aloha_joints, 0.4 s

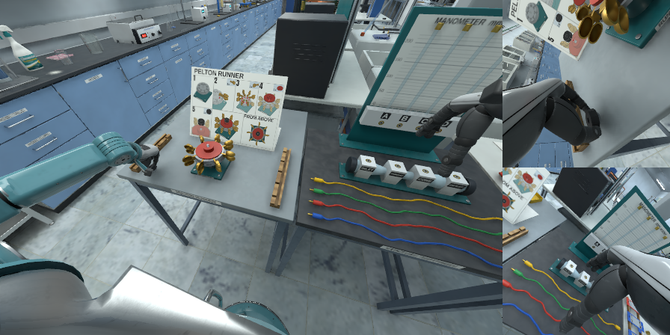R joints 104 53 -73 117 72 -92 60, 497 -222 1147, 0 0 -100, 100 0 0, 96, tips 15 -12 123, 21 106 124, 4 106 125. L joints -10 70 5 110 33 -61 30, 430 538 886, -5 33 -94, -99 -16 0, 18, tips 16 -24 124, 16 -69 126, 6 -45 63. Torso joints 312. Base. Camera 141 27 1367, 64 23 -74, 34 -94 0
[-0.168, 1.222, 0.094, 1.915, 0.574, -1.066, 0.517, 0.19, 0.016, -0.024, 0.124, 0.016, -0.069, 0.126, 0.006, -0.045, 0.063, 1.824, 0.930, -1.266, 2.037, 1.250, -1.601, 1.056, 1.00, 0.015, -0.012, 0.123, 0.021, 0.106, 0.124, 0.004, 0.106, 0.125, 0.312, 0.000, 0.000, 0.000]

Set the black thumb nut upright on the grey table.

[0.058, 1.150, -0.196, 1.968, 0.227, -1.302, 0.531, 0.02, 0.017, -0.035, 0.121, 0.017, -0.058, 0.123, 0.006, -0.045, 0.063, 1.824, 0.930, -1.266, 2.037, 1.250, -1.600, 1.056, 1.00, 0.015, -0.012, 0.123, 0.021, 0.106, 0.124, 0.004, 0.106, 0.125, 0.312, 0.000, 0.000, 0.000]
